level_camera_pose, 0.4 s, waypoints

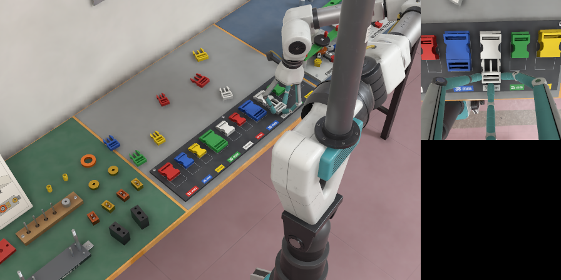R 204 1341 1280, -5 100 5, 97 3 24, 28, tips 0 -27 199, 25 14 200, -5 3 199. Camera 1362, -1 76 65, 100 1 0
R551835570495600505597503524028t500500500i500500500m500500500

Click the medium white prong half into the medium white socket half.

R549835572495600505597503524013t500508498i492489497
